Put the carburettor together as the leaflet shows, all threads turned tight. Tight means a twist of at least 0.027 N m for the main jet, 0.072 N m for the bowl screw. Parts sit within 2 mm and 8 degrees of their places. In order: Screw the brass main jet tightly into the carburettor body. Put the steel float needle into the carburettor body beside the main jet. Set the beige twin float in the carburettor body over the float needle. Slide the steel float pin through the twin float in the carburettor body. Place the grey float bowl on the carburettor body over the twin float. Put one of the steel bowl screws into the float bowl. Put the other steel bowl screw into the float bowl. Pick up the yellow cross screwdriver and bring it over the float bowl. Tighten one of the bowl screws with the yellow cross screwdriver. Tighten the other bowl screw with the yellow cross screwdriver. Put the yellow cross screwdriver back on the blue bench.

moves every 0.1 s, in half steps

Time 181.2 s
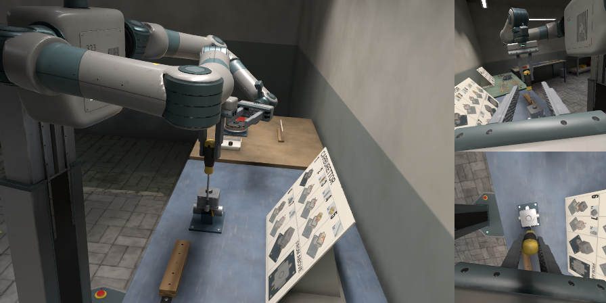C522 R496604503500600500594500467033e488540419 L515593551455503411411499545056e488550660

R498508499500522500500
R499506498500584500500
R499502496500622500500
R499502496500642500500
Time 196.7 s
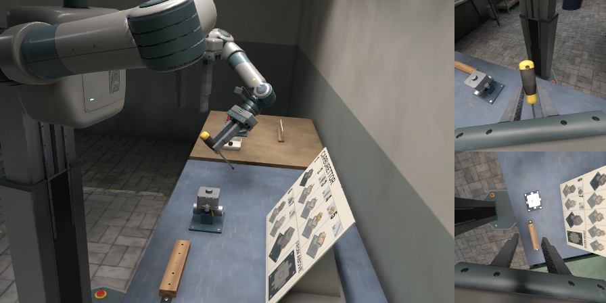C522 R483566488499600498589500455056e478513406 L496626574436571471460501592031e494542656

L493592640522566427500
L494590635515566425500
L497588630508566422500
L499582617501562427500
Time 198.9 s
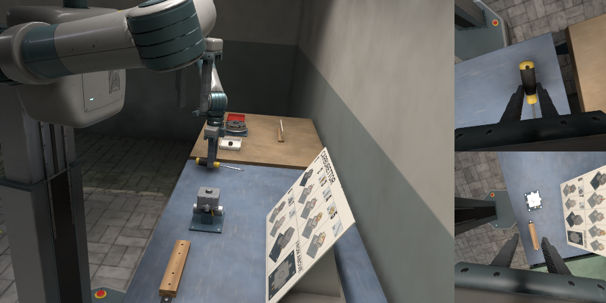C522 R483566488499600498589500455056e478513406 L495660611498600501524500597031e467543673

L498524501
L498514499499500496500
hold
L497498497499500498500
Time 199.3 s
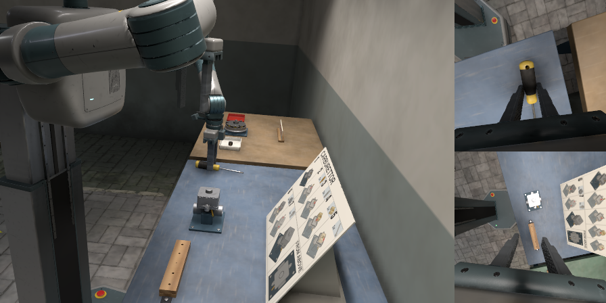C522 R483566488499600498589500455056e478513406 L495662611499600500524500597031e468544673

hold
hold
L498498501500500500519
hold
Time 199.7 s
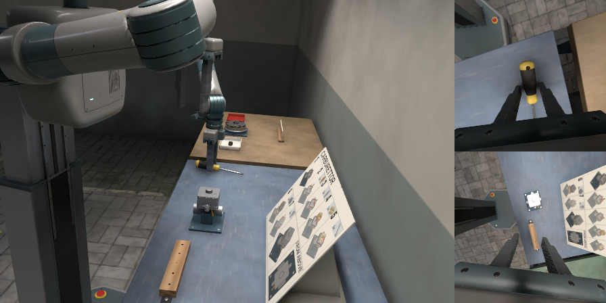C522 R483566488499600498589500455056e478513406 L495662611499600500524501597044e468544673

hold
hold
L498494499
L498474499
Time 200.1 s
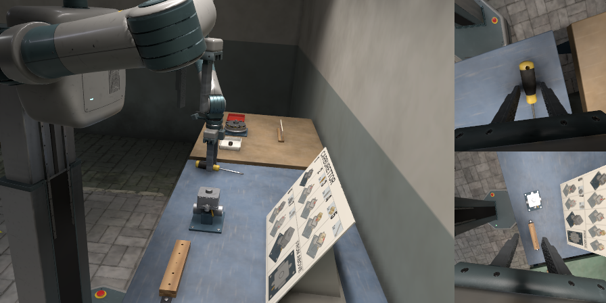C522 R483566488499600498589500455056e478513406 L495662611499600500524501597050e468544673

L498448499
L499420498
L498398499
L498386499
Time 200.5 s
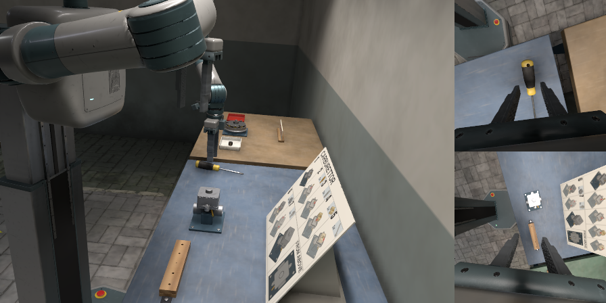C522 R483566488499600498589500455056e478513406 L496650611500600500524501597050e462541676

L496386499
L496400499
L496420499e465494508
L498448499e480500504
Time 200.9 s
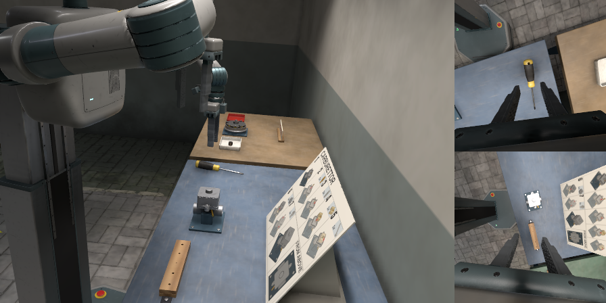C522 R483566488499600498589500455056e478513406 L495634611500600500524501597050e453537679

hold
hold
hold
hold
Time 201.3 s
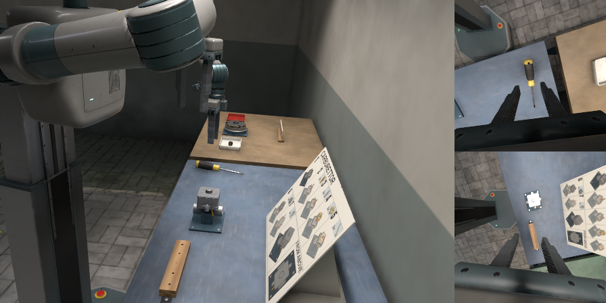C522 R483566488499600498589500455056e478513406 L495632611499600500524501597050e452538679

hold
hold
hold
hold
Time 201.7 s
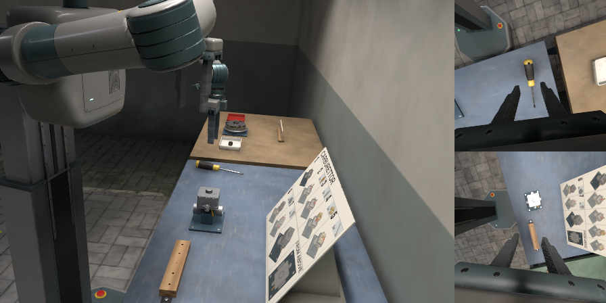C522 R483566488499600498589500455056e478513406 L495632611499600500524501597050e452538679

hold
hold
hold
hold
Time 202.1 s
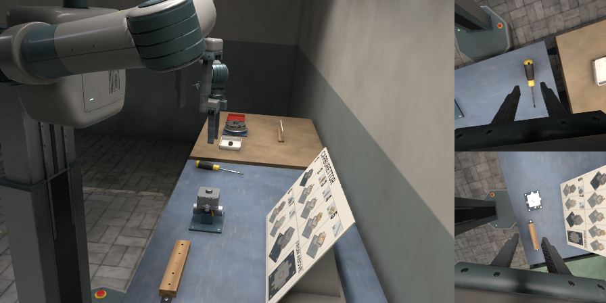C522 R483566488499600498589500455056e478513406 L495632611499600500524501597050e452538679

done
